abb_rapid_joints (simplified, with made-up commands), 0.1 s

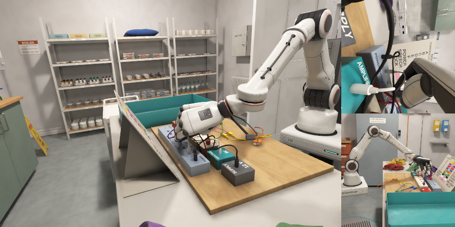R joints 2 28 99 -103 50 46, 739 -215 90, -3 -76 -65, 98 -14 12, 0, tips 17 52 176, 22 81 179, 9 64 88, -14 62 79, -31 60 72. Torso joints 390. Base. Camera 1134 312 388, -53 -80 -29, -82 57 -6
MoveAbsJ [1.5,27.7,99.1,-102.6,49.5,46.3], v10, fine, tool0;
g_MoveTo 0.0;
Set_thumb [17.5,51.8,175.8];
Set_index [22.5,81.3,178.5];
Set_middle [9.3,63.5,88.4];
Set_ring [-14.1,61.6,79.2];
Set_little [-31.1,59.7,71.9];
Set_torso [390.1];
Set_base [0.0,0.0,0.0];

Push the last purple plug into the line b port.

MoveAbsJ [1.8,28.1,99.3,-102.7,49.5,46.7], v50, fine, tool0;
Set_thumb [22.9,69.8,170.1];
Set_index [25.7,61.2,171.5];
Set_middle [9.3,63.6,88.4];
Set_ring [-14.3,62.0,78.6];
Set_little [-30.5,59.6,72.0];
Set_base [0.0,-0.1,0.0];
